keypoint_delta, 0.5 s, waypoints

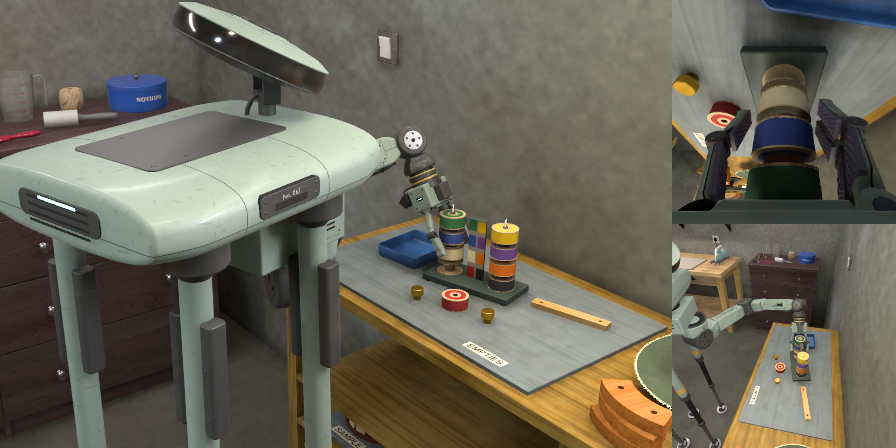R 256 774 1819, 39 86 -32, 64 0 76, 75. Base. Camera 866, 0 37 93, 100 0 0

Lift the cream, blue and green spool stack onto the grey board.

R500500500515500518485500482 B500500500
